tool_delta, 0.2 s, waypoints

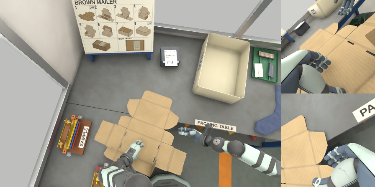R 211 932 108, -97 18 15, 23 90 38, 44, tips 13 11 105, 18 68 105, 3 68 105, -10 68 102. L -11 979 6, 23 97 -3, -42 7 -91, 56, tips 12 -5 105, 18 -74 105, 4 -74 105, -10 -74 102. Base. Camera 1827, 0 94 33, 100 0 0

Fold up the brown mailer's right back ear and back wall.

R470519492495511506501t500499500i500500500m500500500r500500500 L484495496490489506499t501500500i499500500m500501500r500501500 B501500500
